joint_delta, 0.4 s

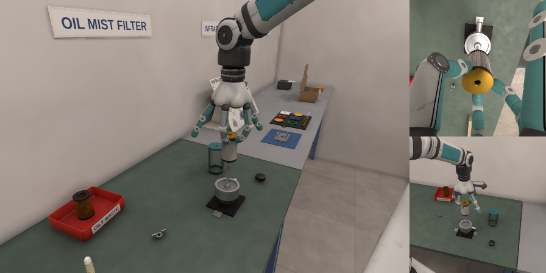R joints -5 12 109 0 60 -144, 537 40 228, 0 0 -100, -85 52 0, 38, tips 0 -26 146, 100 -33 140, 16 22 145, -16 22 146, -93 -30 144. Torso joints 647. Base. Camera 152 486 483, 67 -62 -40, -67 -74 1

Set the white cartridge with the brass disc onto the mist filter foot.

R499520518499462501485t500513493i499501501m493490495r507489494l500500500 B500500500
